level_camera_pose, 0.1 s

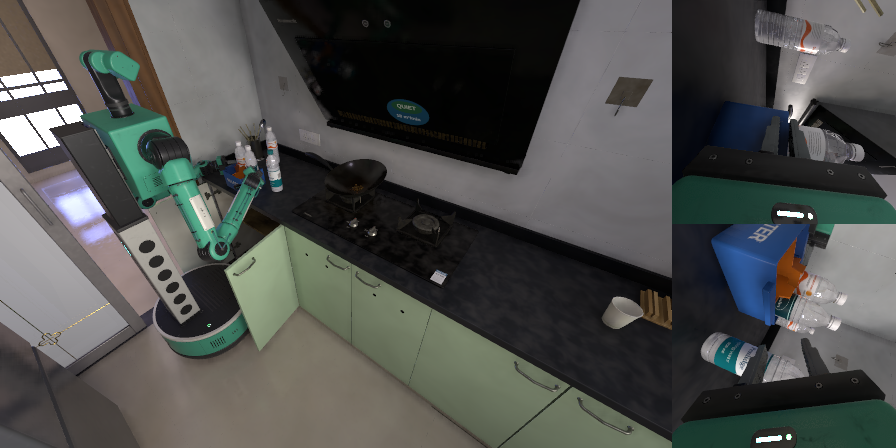R -462 728 1375, -15 22 96, -51 -85 12, 50. L -641 789 1615, 97 0 23, 0 -100 0, 14. Base. Camera 1687, -2 63 78, 100 3 0
R384682594485522596449415512050 L340697654597500523500400500014 B500500500

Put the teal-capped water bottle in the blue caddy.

R388670592478539590429431512050 L340698654597500523500400500000
